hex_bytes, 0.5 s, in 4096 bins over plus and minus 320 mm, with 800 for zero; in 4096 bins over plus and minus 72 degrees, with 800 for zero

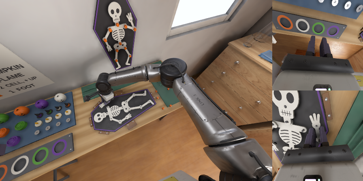R -197 550 231, -20 96 -20, -72 -1 69, 16. L -519 404 -34, 0 100 0, 91 0 41, 18. Camera 583, 0 87 49, 100 0 0

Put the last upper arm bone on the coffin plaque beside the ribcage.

76676D71C7D67E188A891800800800800800800CF8
